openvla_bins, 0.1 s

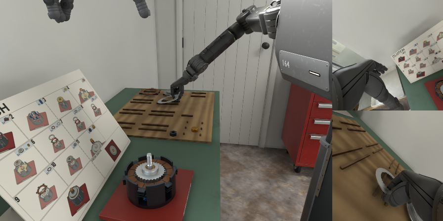R 53 -57 1115, 0 92 39, -98 -8 19, 0, tips 13 33 103, 14 45 104, 6 37 55, -8 34 49, -18 34 44. L -77 -123 275, 3 92 38, 100 -5 4, 81, tips 13 10 103, 18 -89 104, 3 -90 105, -11 -90 102, -24 -88 86. Base. Camera 410, -3 -92 -38

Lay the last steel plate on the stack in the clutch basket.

121 117 125 128 128 128 0 128 128 128 128 128 128 128 128 128 128 128 128 128 128 128 128 128 128 128 128 128 255 128 128 128 128 128 128 128 128 128 128 128 128 128 128 128 128 128 128
